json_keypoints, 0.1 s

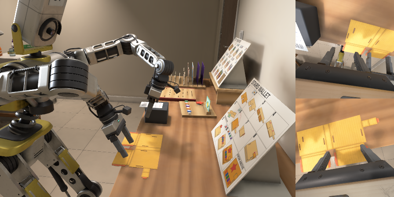R 400 -29 35, 49 3 -87, 6 -100 0, 94. L 441 157 109, -31 -2 -95, 6 -100 0, 60. Base. Camera 635 -805 505, -19 93 -32, 98 20 1
{"right": {"points": [340.4, -32.6, 139.4, 396.0, 28.2, 35.2, 403.3, -85.5, 35.1]}, "left": {"points": [477.9, 158.9, 223.0, 443.7, 117.3, 108.6, 438.8, 196.7, 108.9]}, "base": [0.0, 0.0, 0.000]}

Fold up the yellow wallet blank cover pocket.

{"right": {"points": [314.0, 9.5, 142.1, 366.6, 70.2, 36.3, 374.0, -43.5, 36.1]}, "left": {"points": [476.2, 152.3, 216.9, 441.5, 110.7, 102.6, 436.6, 190.0, 102.9]}}
